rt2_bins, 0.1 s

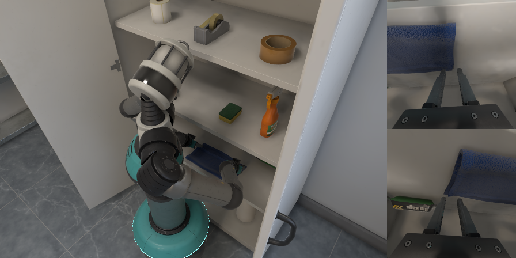R 374 200 42, 44 57 -70, -80 60 0, 29. L 179 377 40, 45 47 -76, -73 68 -1, 28. Camera 94 -660 1170, 4 72 -70, 99 -10 -4

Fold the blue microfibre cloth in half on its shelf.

0 129 128 125 128 128 128 163 128 128 125 128 128 128 165
